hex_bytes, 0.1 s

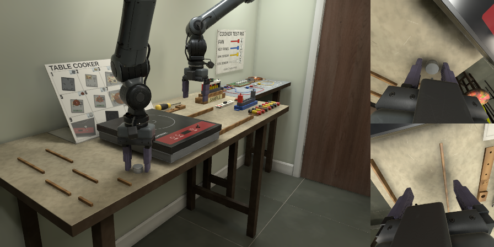R 48 282 1269, 0 100 0, -79 0 61, 94. L -130 379 781, 0 100 0, 99 0 -13, 46. Base. Camera 1195, 0 30 95, 100 -2 0

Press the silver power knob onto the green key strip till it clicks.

800800800800800800000800800800800800800F02800800800
